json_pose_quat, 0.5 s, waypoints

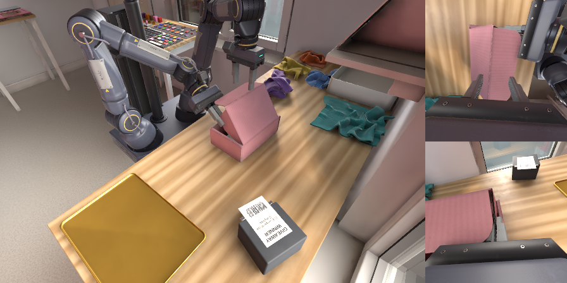R 434 -20 116, 83 -4 -56, -9 -99 -6, 2. L 438 80 223, 0 0 -100, -100 0 0, 54. Base. Camera 854 -476 606, -52 51 -68, 72 70 -3
{"right": {"position": [0.434, -0.020, 0.116], "rotation": [0.006, -0.882, 0.054, -0.467], "gripper": 0.002}, "left": {"position": [0.438, 0.080, 0.223], "rotation": [0.001, -0.705, 0.709, 0.001], "gripper": 0.054}, "base": [0.000, 0.000, 0.000]}

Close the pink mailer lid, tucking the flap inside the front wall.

{"right": {"position": [0.435, -0.020, 0.116], "rotation": [0.006, -0.882, 0.055, -0.467], "gripper": 0.000}, "left": {"position": [0.437, 0.076, 0.194], "rotation": [-0.001, -0.704, 0.710, 0.000]}}
